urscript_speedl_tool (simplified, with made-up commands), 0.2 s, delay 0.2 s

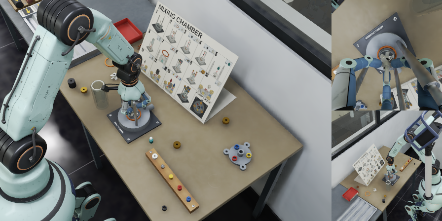R -135 1153 866, 0 100 0, 45 0 89, 23, tips 0 -21 132, 17 9 132, -17 9 132. Base. Camera 1235, -1 81 59, 100 1 0

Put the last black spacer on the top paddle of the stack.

speedl(in_tool([-0.001, 0.001, -0.126, 0.00, 0.00, 0.00]), a=5)
rq_move(212)
set_thumb([0.000, 0.000, 0.000])
set_index([0.000, 0.000, 0.000])
set_middle([0.000, 0.000, 0.000])
set_base([0.000, 0.000, 0.00])
